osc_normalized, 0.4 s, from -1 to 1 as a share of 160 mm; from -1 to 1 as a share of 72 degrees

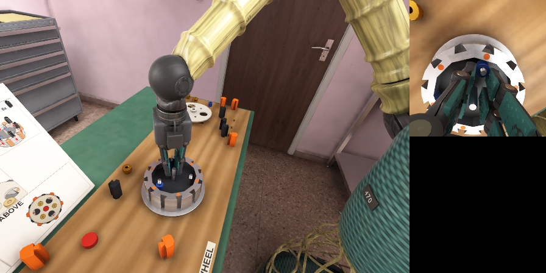R 673 52 87, -1 0 -100, -83 -56 1, 17. Camera 518 389 463, 18 -78 -60, -95 -30 10

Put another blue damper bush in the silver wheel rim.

[-0.003, 0.002, -0.050, 0.000, 0.000, 0.000, 0.43]
